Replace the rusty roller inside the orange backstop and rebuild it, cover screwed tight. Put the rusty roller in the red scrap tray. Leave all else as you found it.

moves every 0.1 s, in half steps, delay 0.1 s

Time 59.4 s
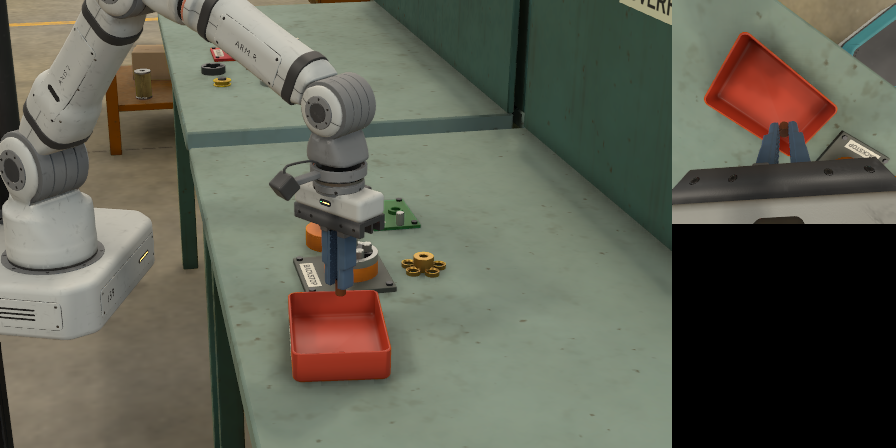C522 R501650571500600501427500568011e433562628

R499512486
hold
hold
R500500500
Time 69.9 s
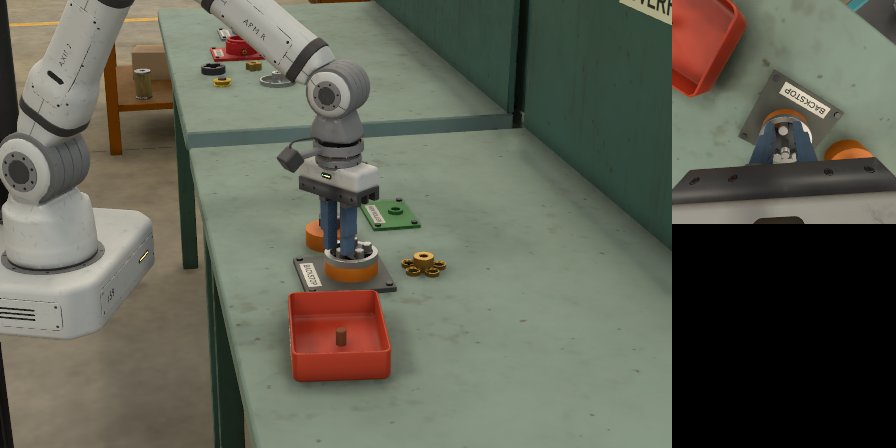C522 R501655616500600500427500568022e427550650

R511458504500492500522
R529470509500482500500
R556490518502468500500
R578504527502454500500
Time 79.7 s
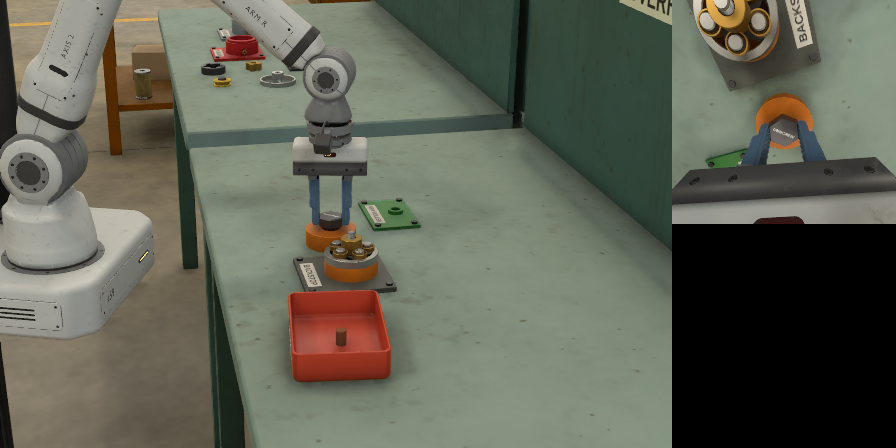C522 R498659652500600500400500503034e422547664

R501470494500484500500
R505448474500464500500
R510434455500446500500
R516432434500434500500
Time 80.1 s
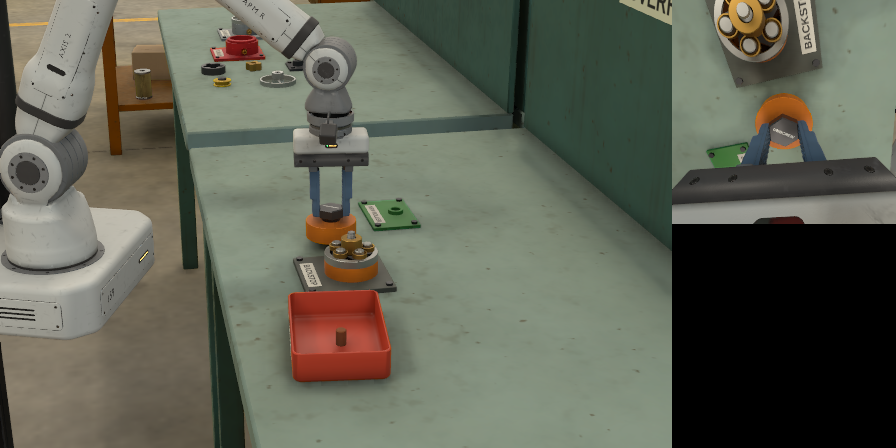C522 R498654650500600500401500489034e420546664

R519440422500428500500
R520452416500428500500
R520462416500430500500
R518478426498440500500
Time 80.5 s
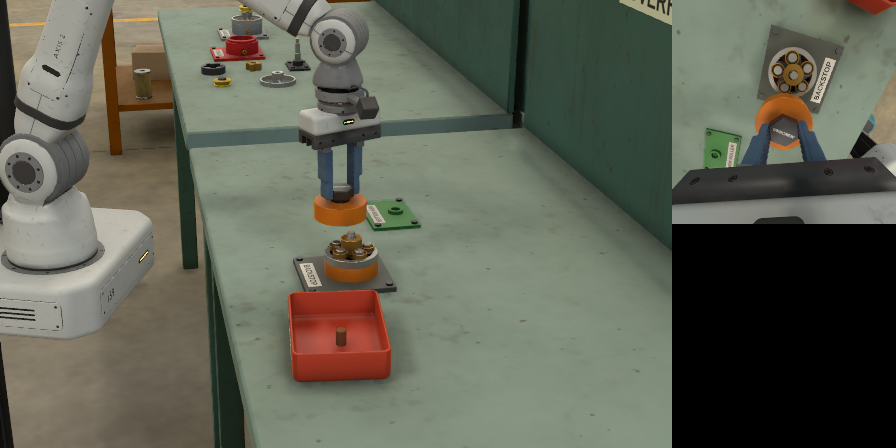C522 R502641635500600501418500443034e419546659

R515492440498452500500
R509504463498468500500
R503510482500480500500
R501508494
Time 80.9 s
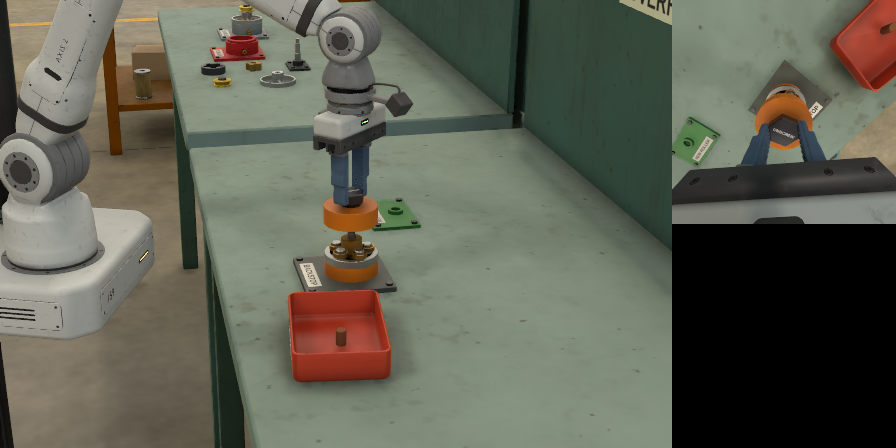C522 R505639622500600500443500418034e423548654

hold
hold
hold
R500512500
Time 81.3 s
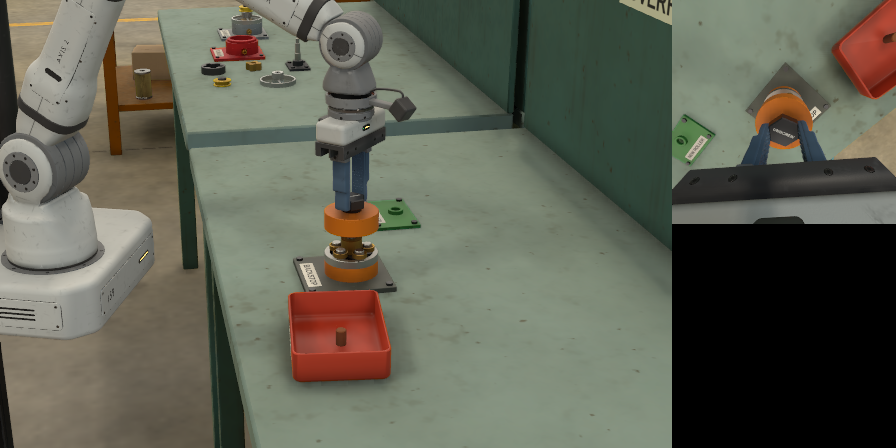C522 R505640621500600500446500416034e424549654

R500524500
R500532500
R500532500
R500526500
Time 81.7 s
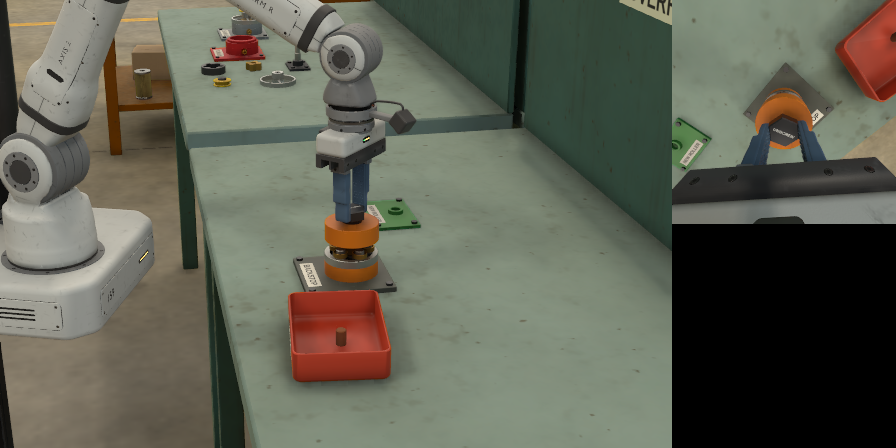C522 R505645621500600500446500416034e425549653

R500516500
R500506500
hold
R500502500
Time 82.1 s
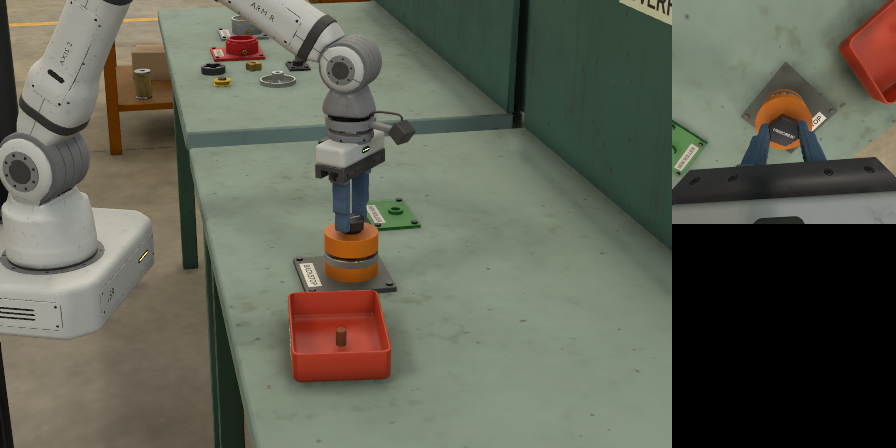C522 R505648621500600500446500416034e427550653

hold
R500502500500504500500
R500502500500534500500
R500502500500566500500
R500502500500592500500
R500502500500606500500
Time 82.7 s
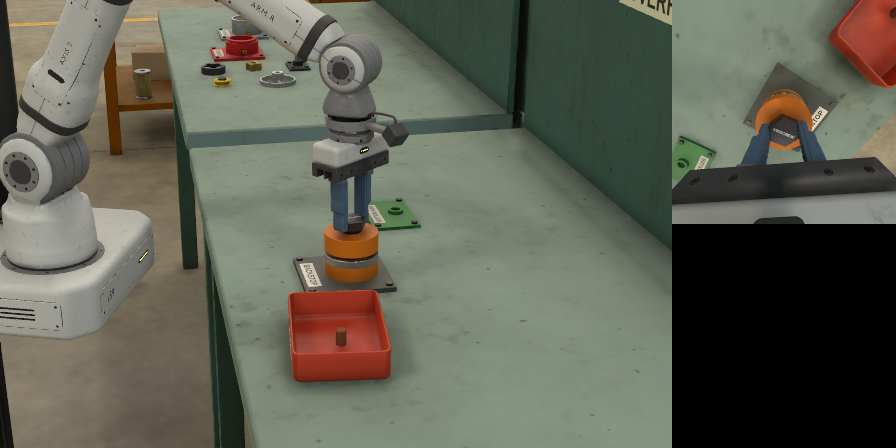C522 R505648621500600500428500430034e426550653

R500502500500612500500
R500502500500614500500
R500502500500614498500
R500502500500614498500
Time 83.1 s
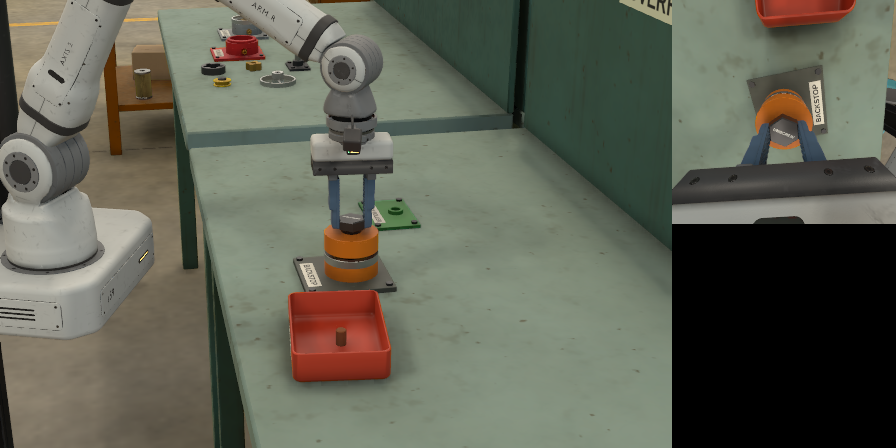C522 R505648621500600500400500501034e427550653

R500502500500614498500
R500502500500614498500
R498502500500614498500
R498502500500614498500
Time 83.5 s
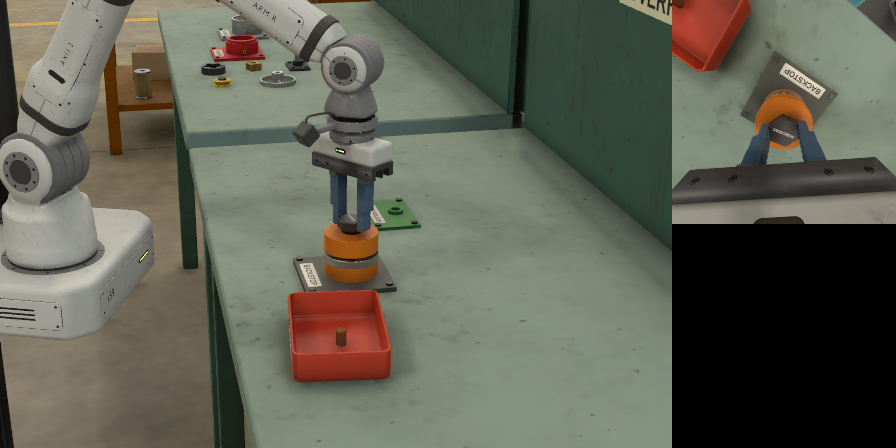C522 R506648621499600500433499574034e427550653

R498502500500614498500
R498502500498614498500
R498502500498614498500
R498502500498612498500
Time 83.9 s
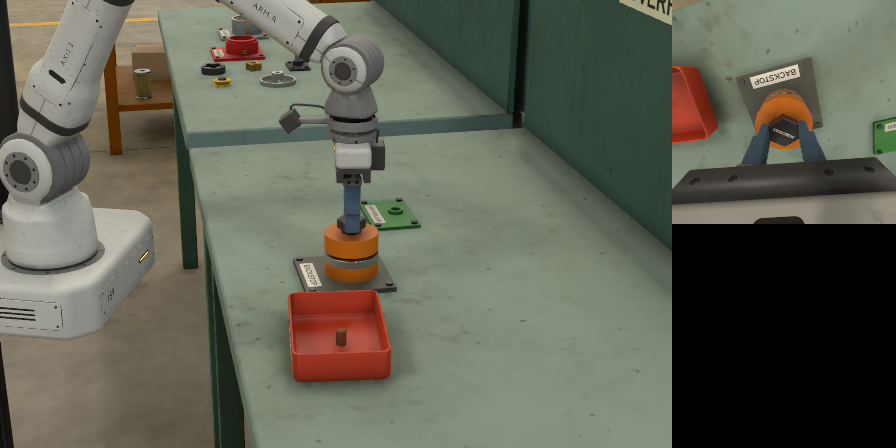C522 R506648621499600500508500600034e427550653

R498502500500612498500
R498502500500614498500
R498500502500614498500
R498500502500614498500
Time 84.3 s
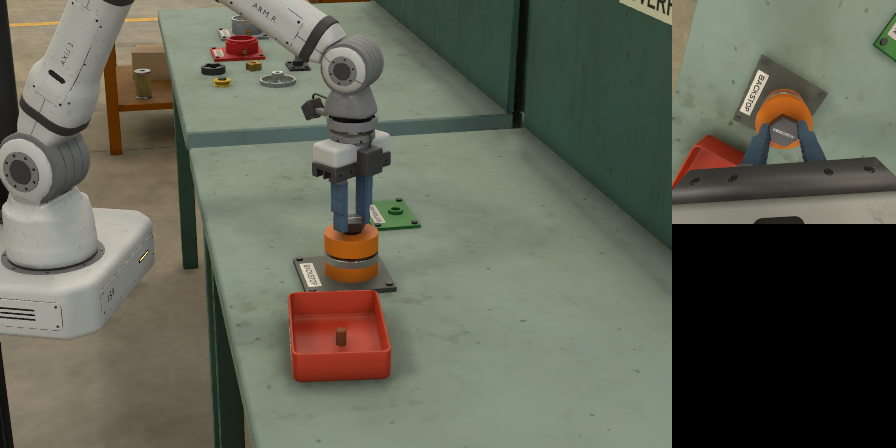C522 R506648621500600500577500563034e427550653

R500500502500614498500
R500500502498614498500
R500500502498614498500
R500500502498614498500
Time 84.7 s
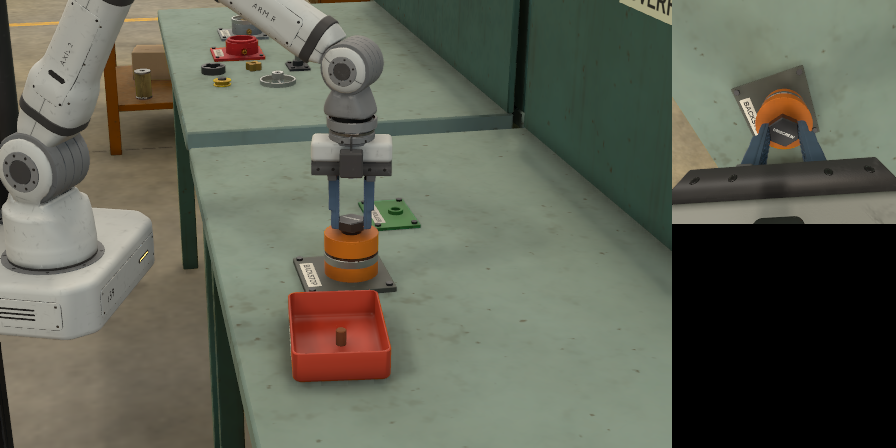C522 R505649621500600500599501487034e427550653

R500500502498614498500
R500500502498614498500
R500500500498614498500
R500500500498612498500
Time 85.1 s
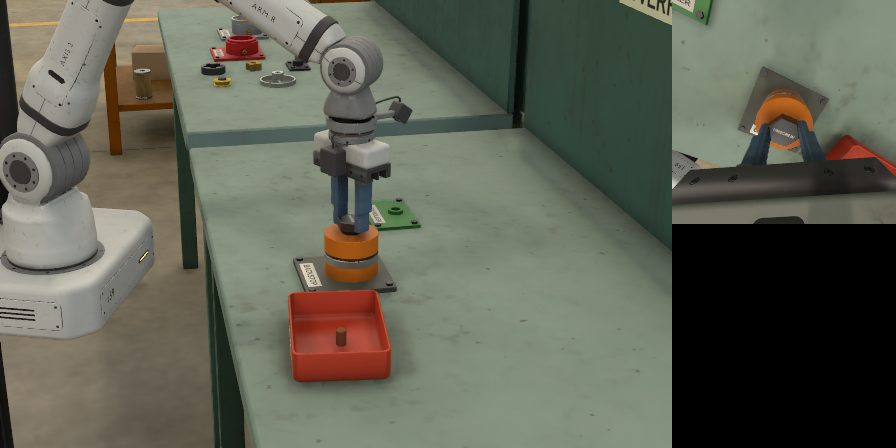C522 R505649621500600501558501419034e427550653

R500500500498604500500
R500500500498590500500
R500500500498556500500
hold
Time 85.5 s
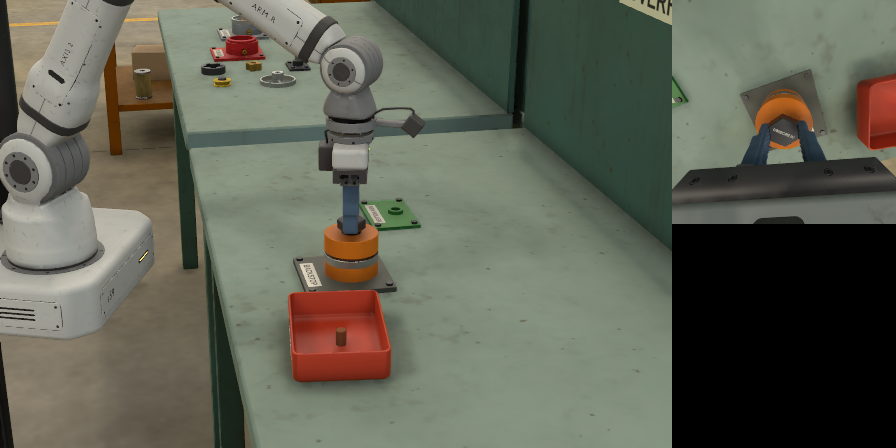C522 R505649621500600501488501401034e427550653

hold
R500500500498500500500
R500500500498500500517
hold
hold
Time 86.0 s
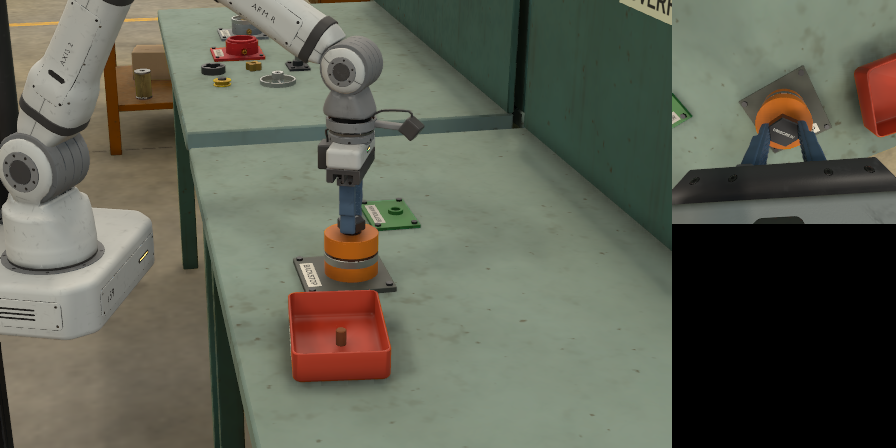C522 R505649621500600501478501402034e427550653

R500500500
R500500500500494500500
R500500500500466500500
R500500500500434500500
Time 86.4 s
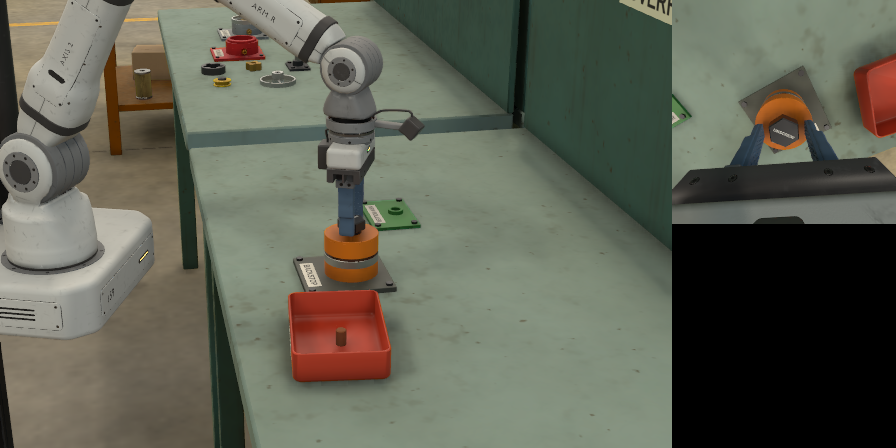C522 R505649621500600500480500402051e427550653

R500500500500408500500
R500500500500394500500
R500500500500388500500
R498498500500388500500
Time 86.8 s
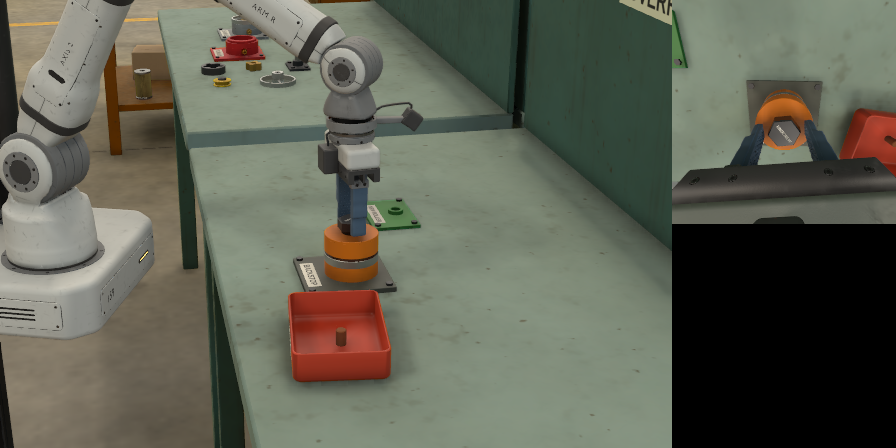C522 R505649621500600500539500408051e427550653

R498498500500388500500
R500500500500386500500
R500500500500386502500
R500500500500388502500
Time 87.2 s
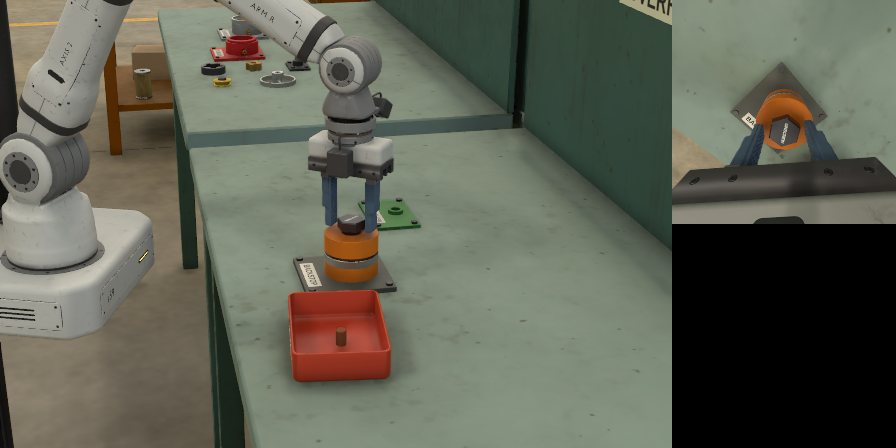C522 R505649621500600500594500466051e427550653

R500500500500388500500
R500500500500388500500
R500498500500388500500
R500498500500386500500
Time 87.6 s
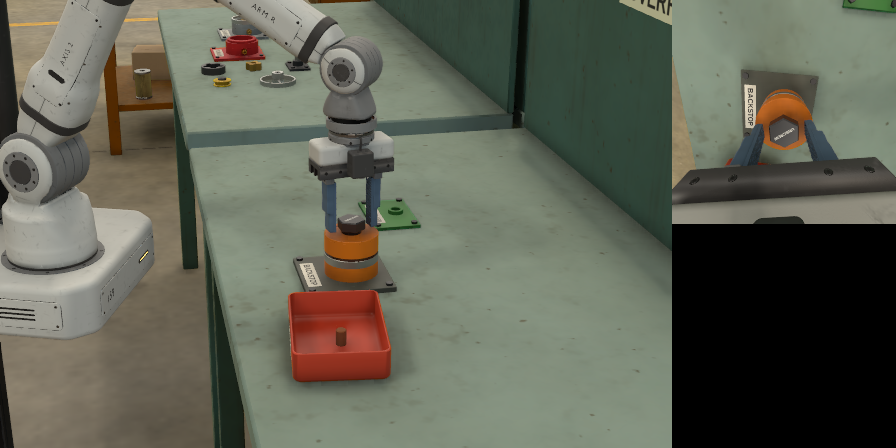C522 R505649621500600500589500545051e427550653

R500500500500386500500
R500500500500388500500
R500500500500388500500
R498500500498388500500
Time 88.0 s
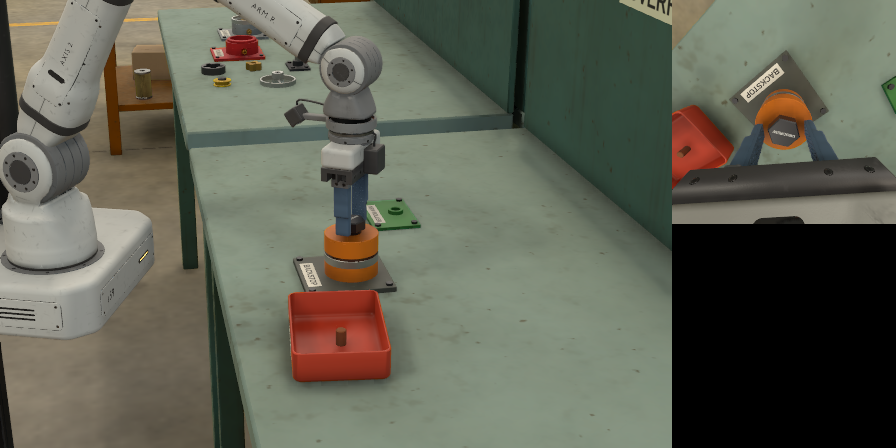C522 R505649621500600500528500596051e427550653

R498500500498388502500
R500498500500386502500
R502500500500386500500
R500500500500388500500
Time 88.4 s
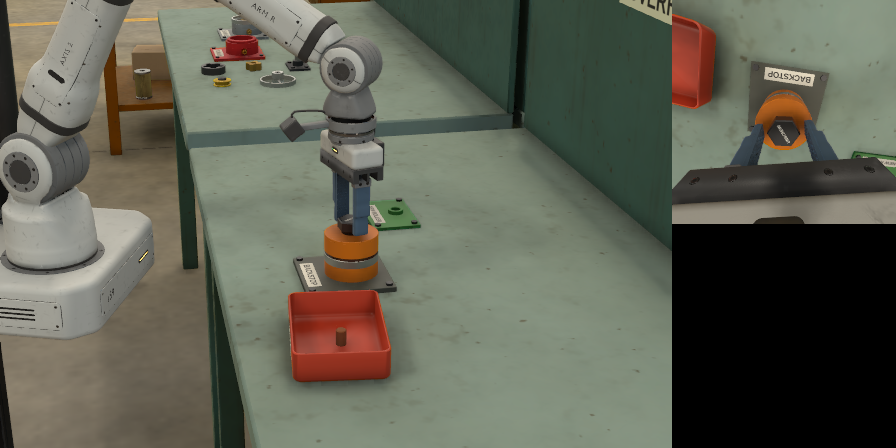C522 R505649621500600500449500586051e427550653

R498498502500388500500
R500500500500388500500
R500500500500394500500
R500500500500406500460
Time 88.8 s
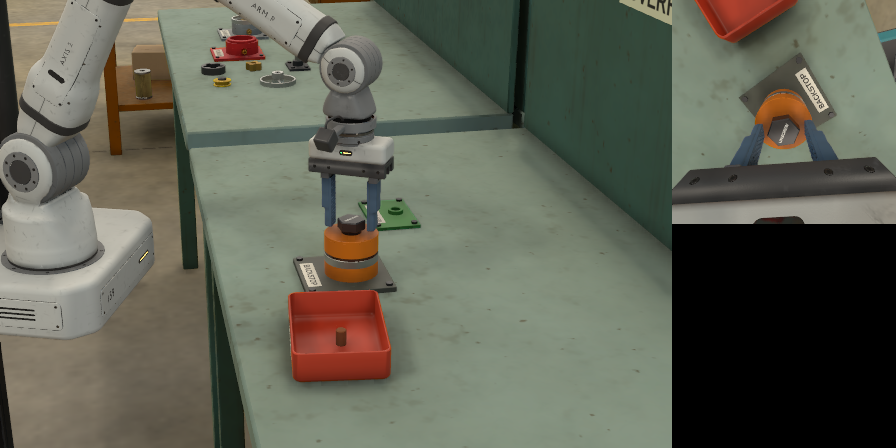C522 R505649621500600500402500522051e427550653

R500498500500434500460
R500500500498462500460
R500500500498484500460
hold
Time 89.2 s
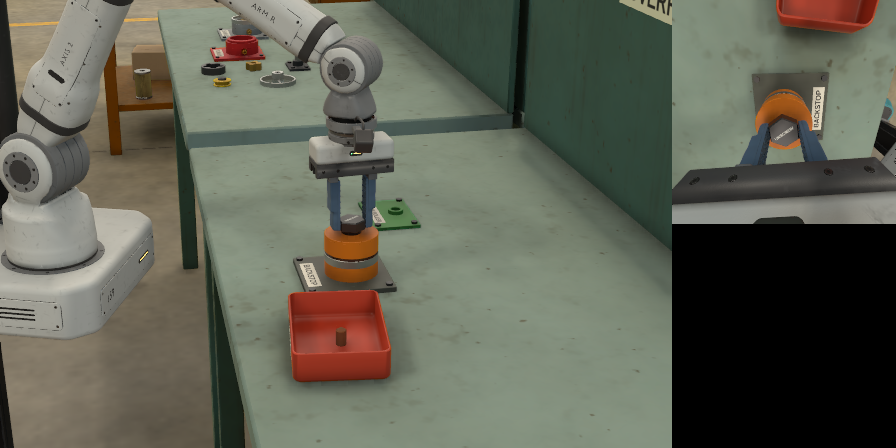C522 R505649621500600500404500472035e427550653

R500500500500500500500
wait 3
R500500500500536500500
R500500500500572500500
R500500500500596500500
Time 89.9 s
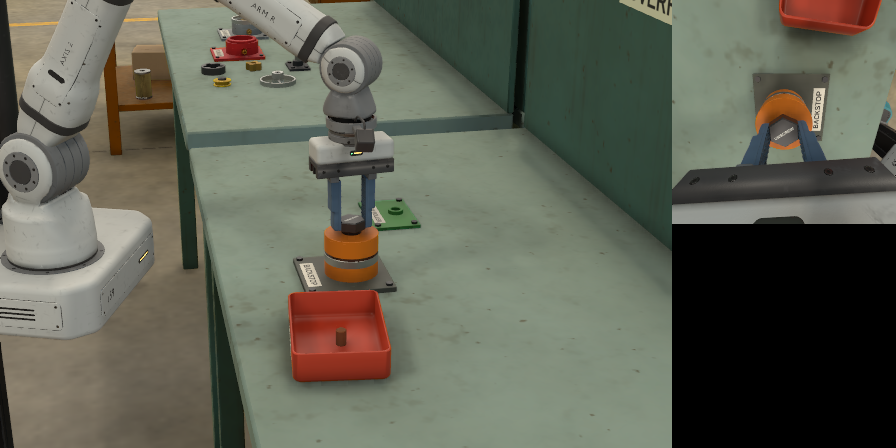C522 R505649621500600500402500479034e427550653

R500500500500608500500
R500500500500614498500
R500500500500614498500
R500500500500614498500
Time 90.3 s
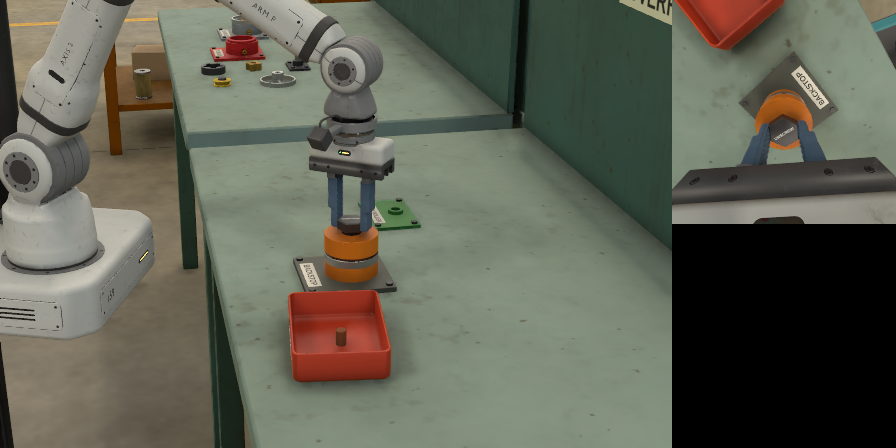C522 R505649621500600500414500551034e427550653

R500500500500614498500
R500500500500616498500
R500500500500616498500
R500500500500614498500
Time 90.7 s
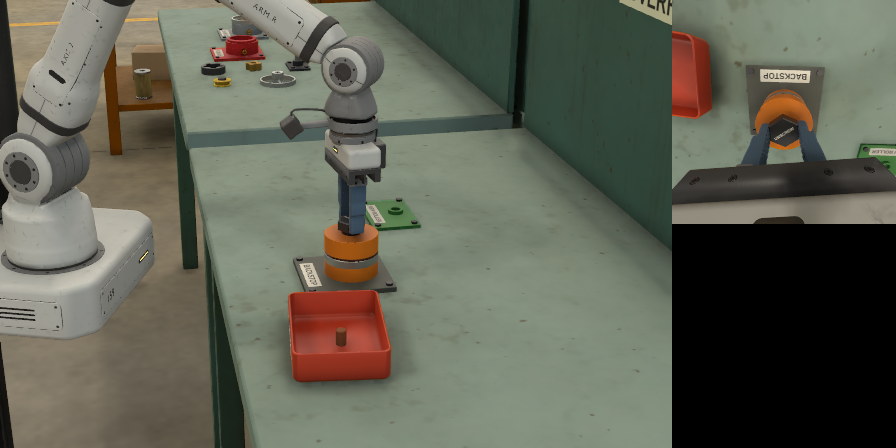C522 R505649621499600500480500598034e427550653

R500500500498614498500
R500500500498616498500
R500500500498616498500
R500500500498614498500
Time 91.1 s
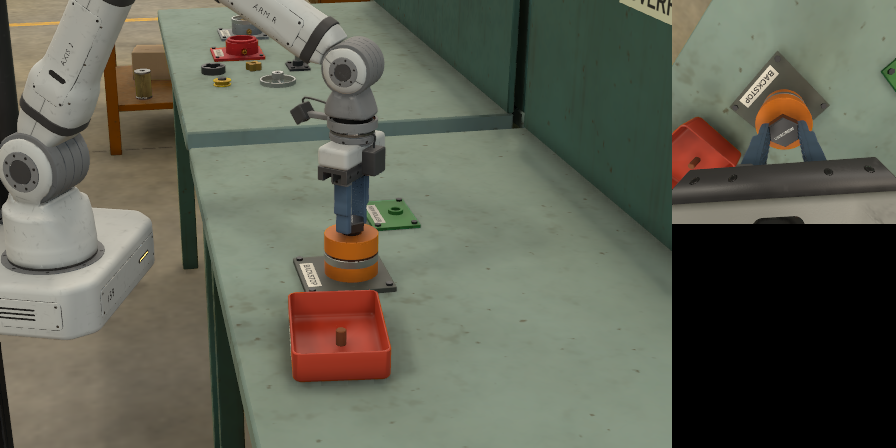C522 R505649621499600501559500581034e427550652

R500500500498614498500
R500500500498614498500
R500500500498614500500
R500500500498616500500
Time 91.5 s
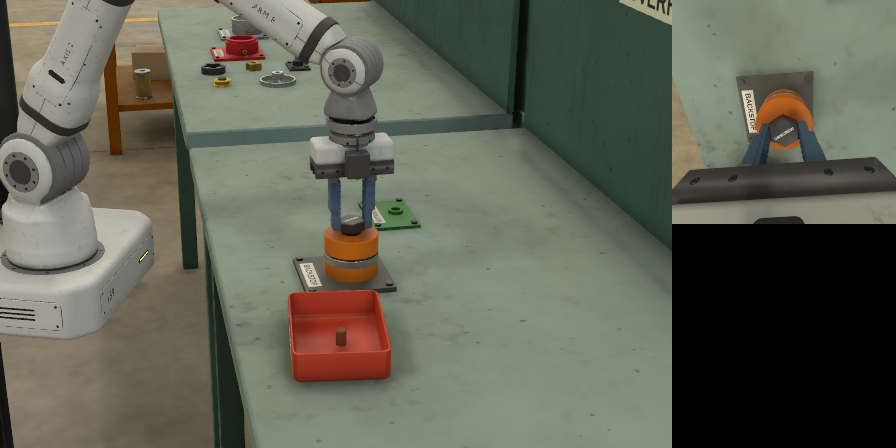C522 R505649621500600501599500511034e427550652

R500500500498616500500
R500500500498614500500
R500500500498614500500
R500500500498614500500
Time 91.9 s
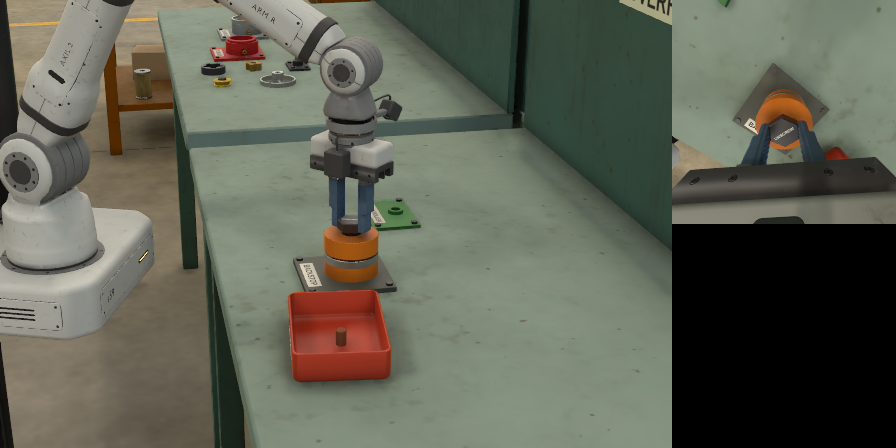C522 R505649621500600501575501434034e427550652

R500500500498614500500
R500500500498606500500
R500500500498592500500
R500500500498558500500
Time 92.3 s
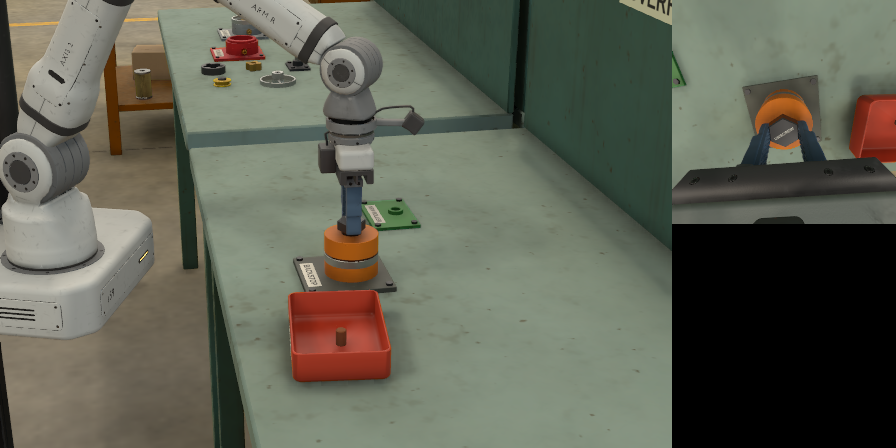C522 R505649621500600501504501400034e427550653

hold
hold
hold
R500500500500500500517
hold
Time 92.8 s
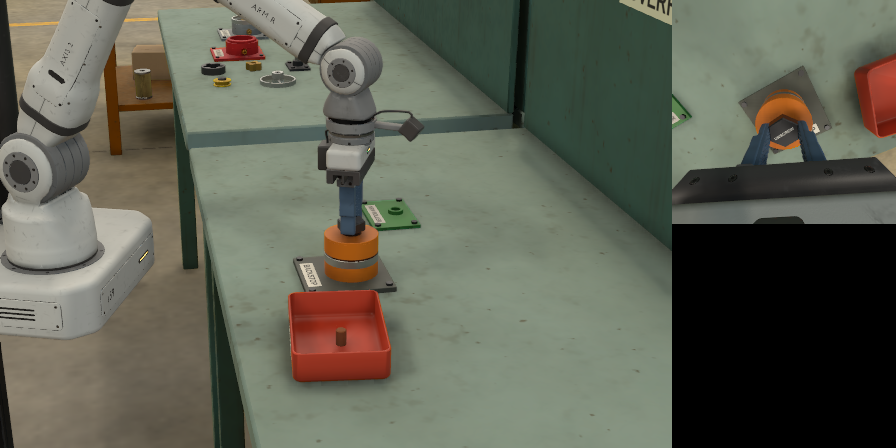C522 R505649621500600500478500402034e427550653

hold
hold
hold
hold
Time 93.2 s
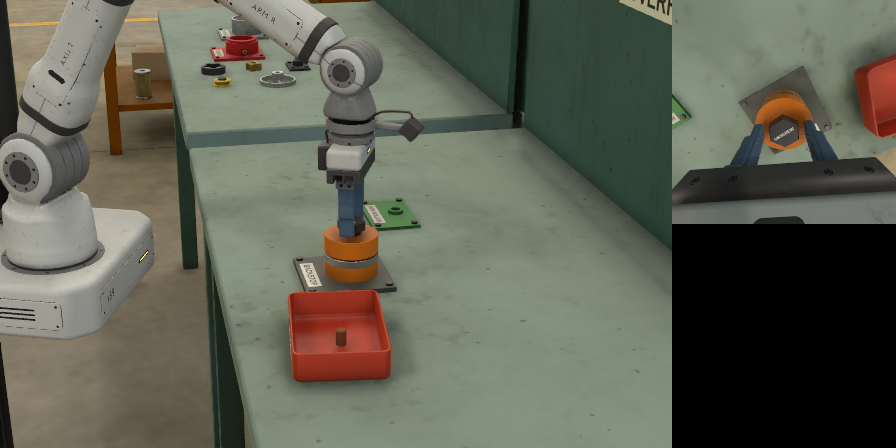C522 R505649621500600500478500402051e427550653

R500500500500482500500
R500500500498448500500
R500500500498418500500
R500500500500400500500
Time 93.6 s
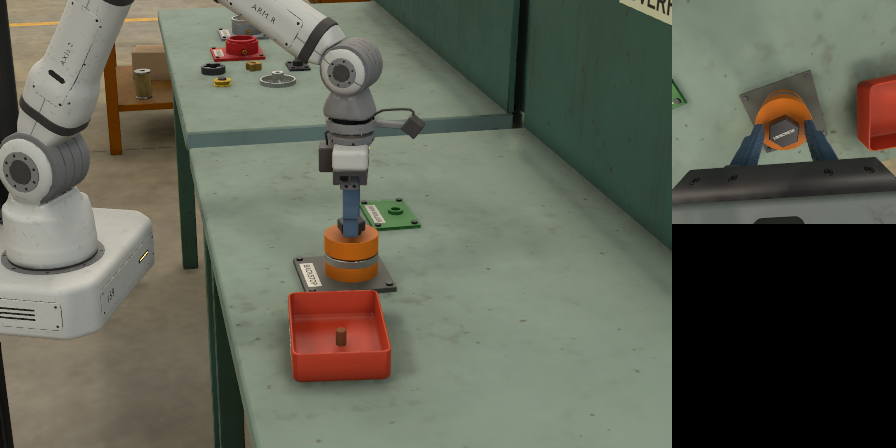C522 R505649621500600500503500400051e427550653

R500500500500392502500
R498500500500388502500
R500498502500386500500
R500498500500386500500
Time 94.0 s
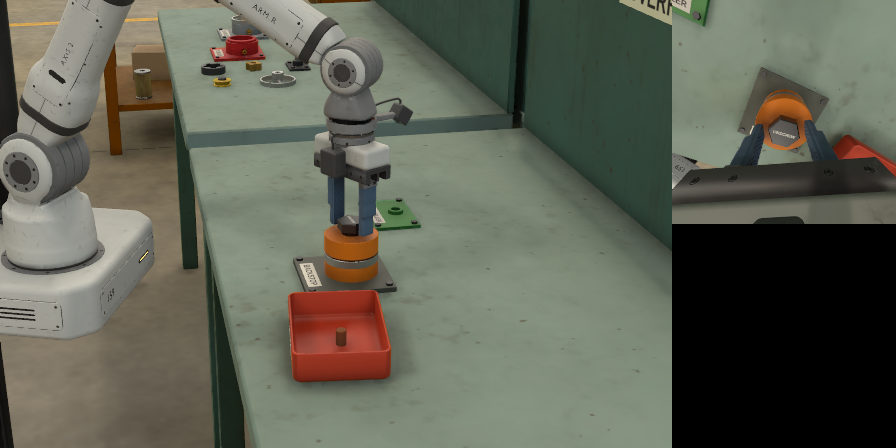C522 R505649621500600500573500431051e427550653

R500500500500388500500
R500500500500388502500
R498500500500388502500
R500500500500388500500
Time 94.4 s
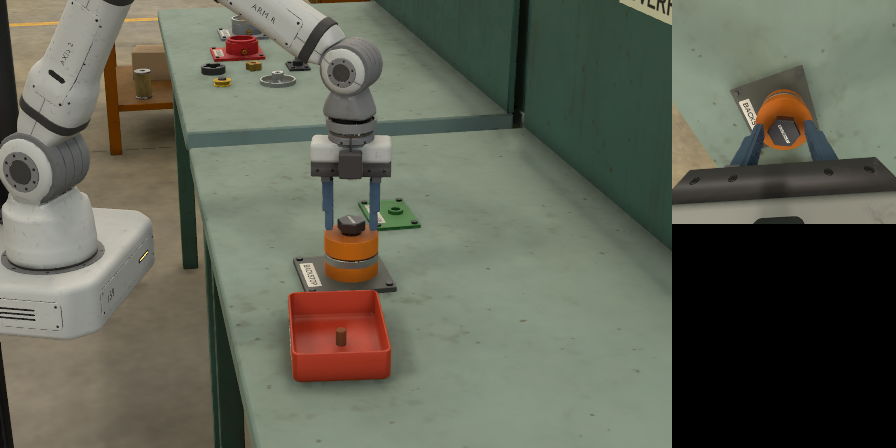C522 R505649621500600500600500506051e427550653

R500500500500388500500
R500498500500386500500
R500498500500386502500
R500500500500388502500
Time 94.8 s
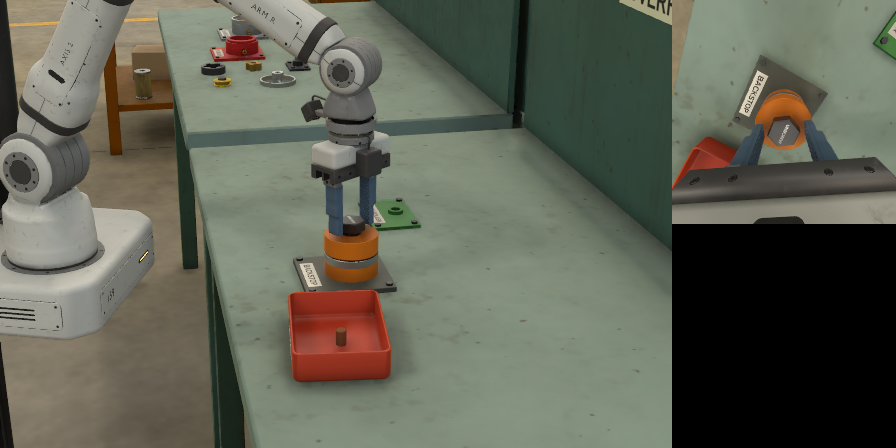C522 R505649621500600500564500577051e427550653

R500500500500388500500
R500500500500388500500
R498500500500386500500
R500500500500386500500
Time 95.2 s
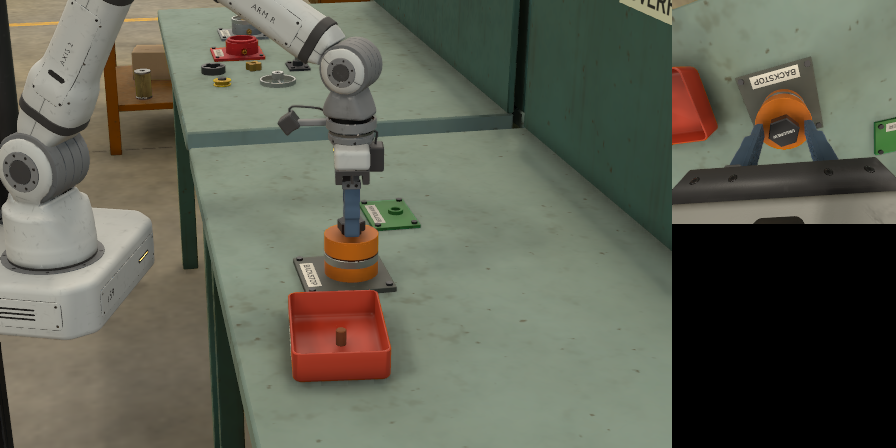C522 R505649621500600500488500599051e427550653

R500498500500388500500
R500498500498388500500
R500500500498388500500
R500500500500388502500
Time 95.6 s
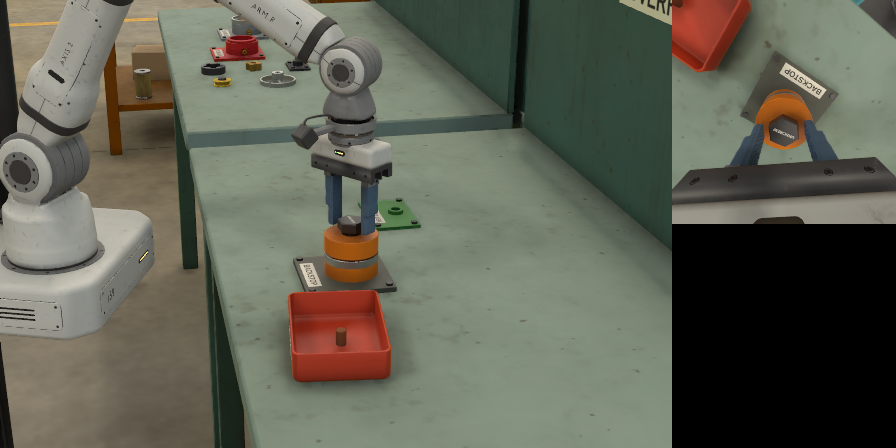C522 R505649621500600500419500559051e427550653

R500500500500390502500
R500500500500398500500
R498500500500420500460
R498498500500448500460
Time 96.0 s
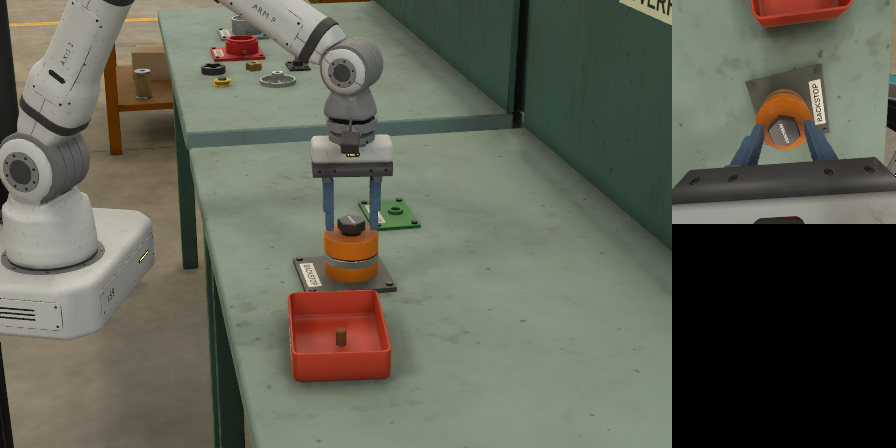C522 R505649621500600500401500487051e427550653

R500500500500474500460
R500500500500490500460
hold
hold
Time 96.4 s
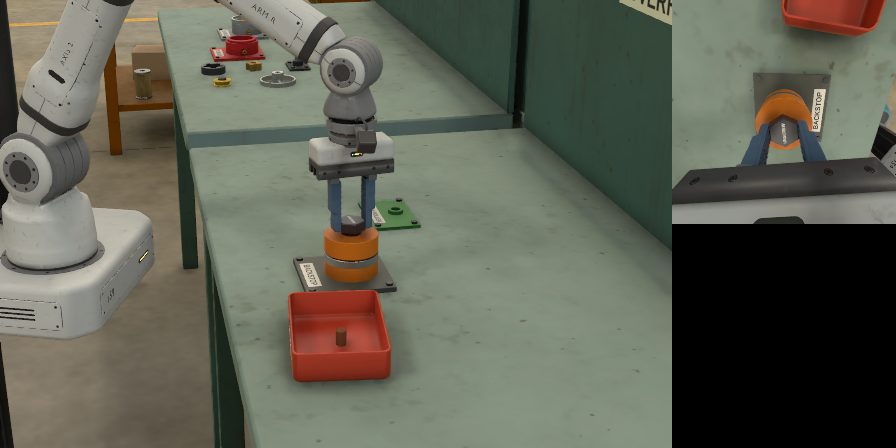C522 R505649621500600500405500470034e427550653

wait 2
R500500500500536500500
R500500500500572500500
R500500500500596500500
R500500500500608500500
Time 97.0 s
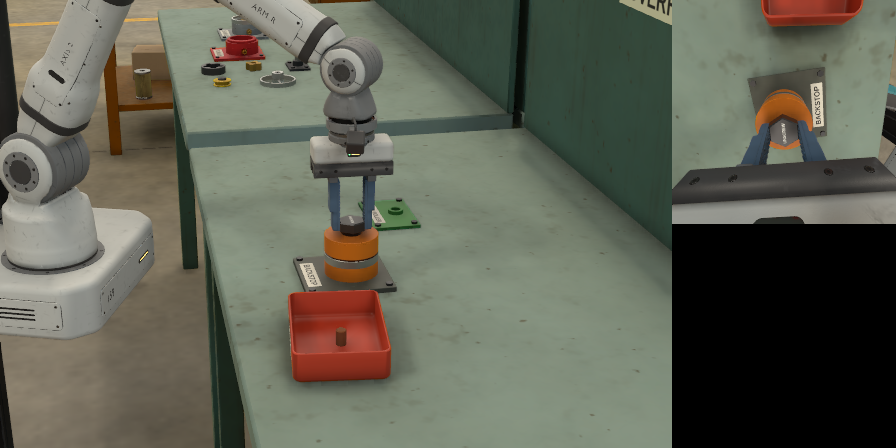C522 R505649621500600500400500494034e427550653

R500500500500614500500
R500500500500614498500
R500500500500614498500
R500500500500616498500
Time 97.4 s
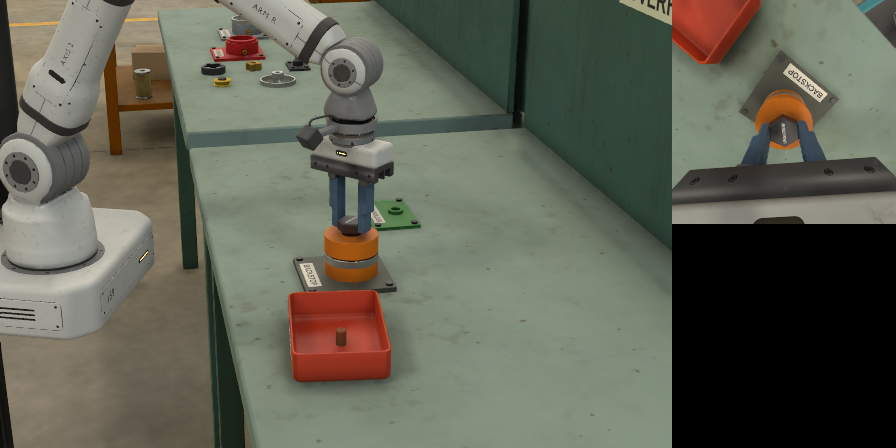C522 R505649621500600500426500567034e427550653

R500500500500616498500
R500500500500614498500
R500500500500614498500
R500500500498616498500
